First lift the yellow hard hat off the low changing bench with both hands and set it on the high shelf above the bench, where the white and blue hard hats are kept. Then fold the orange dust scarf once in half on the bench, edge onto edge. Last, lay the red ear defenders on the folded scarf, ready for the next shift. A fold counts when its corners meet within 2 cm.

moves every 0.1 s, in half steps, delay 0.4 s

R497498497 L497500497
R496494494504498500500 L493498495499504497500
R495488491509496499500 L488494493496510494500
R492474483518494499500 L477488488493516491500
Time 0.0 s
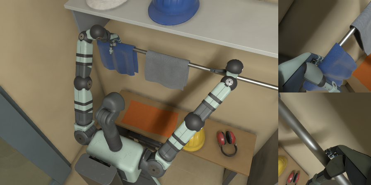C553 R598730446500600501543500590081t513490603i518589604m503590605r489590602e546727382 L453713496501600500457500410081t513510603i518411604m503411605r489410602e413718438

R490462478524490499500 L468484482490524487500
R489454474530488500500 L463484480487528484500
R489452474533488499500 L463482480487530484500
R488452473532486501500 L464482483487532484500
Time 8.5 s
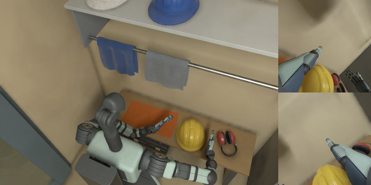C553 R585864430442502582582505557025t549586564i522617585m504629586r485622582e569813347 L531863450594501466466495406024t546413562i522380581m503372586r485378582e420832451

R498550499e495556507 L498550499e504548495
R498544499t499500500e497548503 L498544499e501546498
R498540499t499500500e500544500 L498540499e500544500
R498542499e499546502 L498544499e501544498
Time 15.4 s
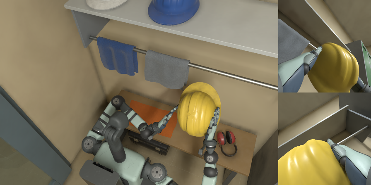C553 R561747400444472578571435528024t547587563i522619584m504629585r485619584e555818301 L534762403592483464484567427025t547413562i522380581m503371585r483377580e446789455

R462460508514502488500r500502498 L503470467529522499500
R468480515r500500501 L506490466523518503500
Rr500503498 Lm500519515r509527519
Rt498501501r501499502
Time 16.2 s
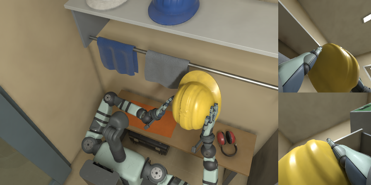C553 R553723392445461574558419501024t549587562i522618585m504629585r485621581e565815312 L529741404582477448492586450024t547413562i522380581m504373587r485379582e436783458

R474486521r500498503e508476512 L509492463r509526519e500474496
R474480521t496501500e508470512 L508486465m499516513e500466496
R474474521t496501500e510464513 L508480465e499458493
R474466521t497501500r500498502e509458515 L508472465e499452493
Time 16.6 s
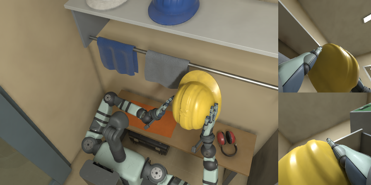C553 R553723392445461574558419500024t549587562i522618585m504629585r485622582e565815312 L529741404582477448492586450024t547413562i522380581m504372587r485379582e436783458

R474460521e512456518 L508466465m498515513e499446493
R474456521e513454521 L508460465e497442492
R474456521e513454521 L508460465m498514512r508526518e497442492
R474458521t498501500e510454517 L508462465e497444492
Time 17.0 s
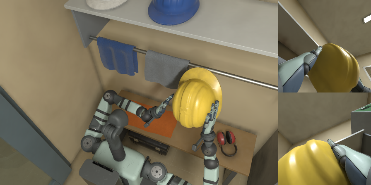C553 R553717392445461574558419500023t544588562i522618584m504629585r486622582e564810312 L529735404582477448492586450024t547413562i522380581m505372587r485378582e436779458

R474462521t499500501e509456515 L508466465e499446493
R475466522t499500501r499500501e509456515 L507468462e500448494
R474462521t499500501e509454515 L507466462m498514512e500446494
R474460521r500499501e509452515 L508466465m498513511e499444493
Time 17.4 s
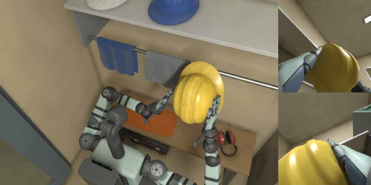C553 R553707392445461574558419500023t545588562i522618584m504629585r486621583e565801313 L529725404582477448492586450024t547413562i522380581m504372587r485378582e436770458

R474462521r500499501e509452515 L508466465m497513511e499444493
R474462521t498501500e509454515 L508466465e499446493
R474464521r501498502e509454515 L508468465r508525518e500448494
R475462522e509452515 L507466464m498512511e499446493
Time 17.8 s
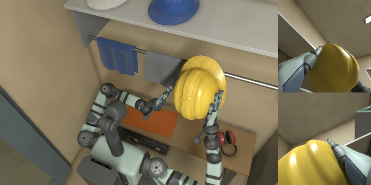C553 R553699392445460574559419500024t548587562i522618584m504629585r484623580e565793313 L529717404582477448492586450024t547413562i522380581m504372587r485379582e436761458

R474462521e509454515 L507466464e499446493
R474462521t497501501e509454515 L507466464e499446493
R474462521t496501501e509456515 L508466465516514509500e500448494
R475462522t496501501i500500499e509454515 L508468465e500448494
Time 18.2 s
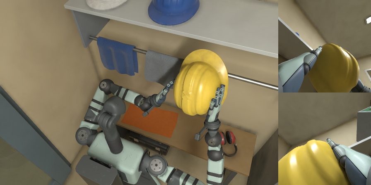C553 R553690392445461574558419500024t549587562i522619584m504629585r485622581e565784313 L529708404582477448492586450024t547413562i522380581m504372587r485378582e436752458

R475464522t494502500e509454515 L508468465m498512511e500448494
R474464521t496501500e507454514 L507468464r509526519e500446494
R474462520t496501500i501503496e508454512 L507466464e500446494
R474458520e509452515 L507464464r509527520e500444494
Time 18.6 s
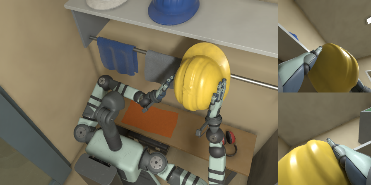C553 R553681392445461574558419500024t549587562i522619584m504629585r485621582e565775313 L529699404582478448491586450025t547413562i522380581m504371586r485378581e436743458

R474460521t497501500e507450514 L507464464e500444494
R474458521t498501500i500503496e509450515 L508462466e499442491
R474460521e509452515 L508464466e499444491
R474462520t500500501r499499501e509454515 L507466464m497512511e500446494
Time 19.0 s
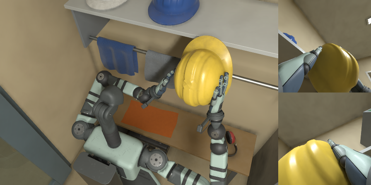C553 R553673392445461574558419500022t544588562i522617586m504629585r486621582e565767313 L529690404582478447491586450025t547413562i522380581m504371586r485378581e436735458

R474460520t501499501e509452515 L507466464e500446494
R474460520t501499501e509452515 L507464464e500446494
R475460522e509452515 L506464466e500446494
R474460521e509450515 L508464466r509528520e500444494
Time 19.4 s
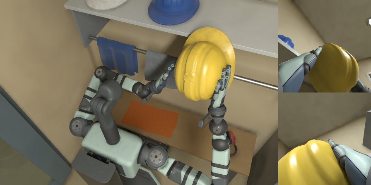C553 R553663392445461574558419500022t544589562i522618585m504629585r485621582e565757313 L529681404582478447491586450025t547413562i522380581m504371586r485377581e435725458

R474458521e508450512 L508462466e501442492
R474460520e508450512 L507464464e501444492
R474462520r500499502e508452512 L507466464e501446492
R474462520e509454515 L507468464r509528520e500448494
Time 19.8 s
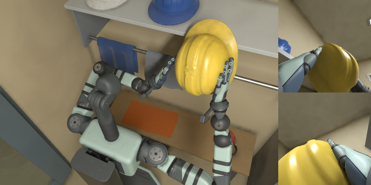C553 R553654392445461574558419500023t546588562i522618584m504629585r485621582e565748313 L529672403582478447491586450025t547413562i522380581m503371585r485377581e436716458

R474460521r500500501e509454515 L506466466e500446494
R474458521r500499501e511450515 L506462466e501442492
R474458521r500500501e509448515 L508460466m498512511e501440492
R472458521r500498503e507448514 L508460465e501442492
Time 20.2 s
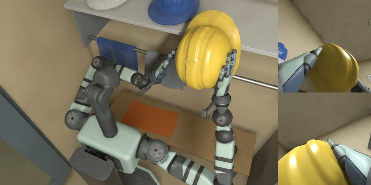C553 R553645392445461574558419500023t546588562i522618584m504629585r485622582e565739313 L530663404582478447491586450025t547413562i522380581m504371586r485378581e436707458

R473460519r500497503e507452514 L507464464r509529520e501446492
R474462520r500498502e507454514 L507468464e500448494
R474466521e508454512 L506470466e500448494
R474472521r500498503e506456507 L506474466e502450494
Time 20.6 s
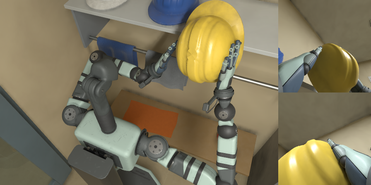C553 R553636392445460574559419500023t546587562i522618584m504629585r485624580e565730313 L530653404582478448491586450025t547413562i522380581m504371586r485378581e436697458

R474478521e504462506 L507482464e502456494
R473482519t500499500r500497503e507470509 L507488464e503466493
R472490521r500496504e509482515 L508496465r509528520e500476494
Rt499500500 Lm498511511
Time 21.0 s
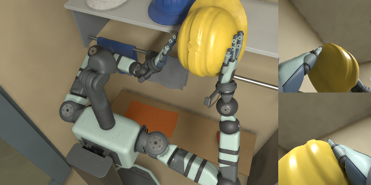C553 R553627392445461574558419500024t546587562i522618584m504629585r485622581e565721313 L529645404582478448491586450025t547413562i522380581m504372586r485378581e436689458

Rt502499500
Rt502500500r499499501
Lm497511511
hold
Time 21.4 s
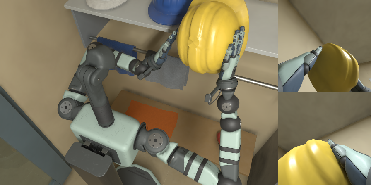C553 R553624392445461574559419500023t545588562i522618584m504629585r486621583e564715312 L529641404582478448492586450025t547413562i522380581m504372586r485378581e436684458

R474502520t500499500r499499501
R483502530493496501500 L514504473510514513500m498512511
R492500544489496506500 L522502483506514518500m498513511
R504500562482496512500t504498501 L532498501499516523500
R517502579477498518500t504498501i500500499 L540494513493516527500m497511510
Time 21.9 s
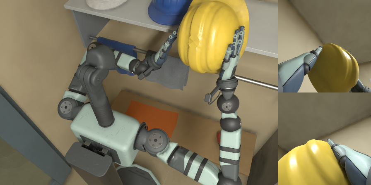C553 R553624392445461574558419500024t547587562i522619584m504629585r485621583e564715312 L530642404582478448491586450025t547413562i522380581m504371586r485378581e436684458

R524500588474498521500t499500500 L546492519489516530500
R526500592471498522500t496502500 L549490523487518531500
R526502592471496522500t495502500i500503496 L550488521484518532500e511490489
R526504592471496522500t498501500r499500501e523470573 L551488519484516532500
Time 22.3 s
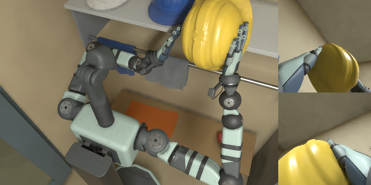C553 R558624399448463577564424507024t546587562i522619584m504629585r485621583e566714315 L533640409583479448485581443025t547413562i522380581m504372586r485378581e435683458

R524506588469494522500t499500500e518462566 L548490514483516530500
R520506587469492522500r500500501 L545490511481514529500
R514510584470490520500 L543490507481512529500
R511512581470490520500t500500501 L540490504482510527500
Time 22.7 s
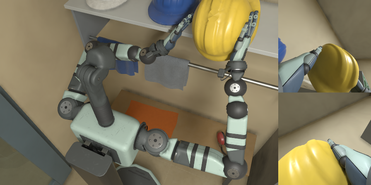C553 R569624413454470584576438519022t545588562i522617585m504629585r485621582e571711326 L542637421585483451472565429025t547413562i522380581m504372586r485378581e434682458

R507512577468486519500t501499501r501496504 L539492499481510525500r508529520
R506514574468484519500t500500501 L538494497479508524500
R502516572471484518500t497501500r501495505 L537494494477506523500m496510510
R498518571471482516500t499500500r501494506 L536496491478506521500
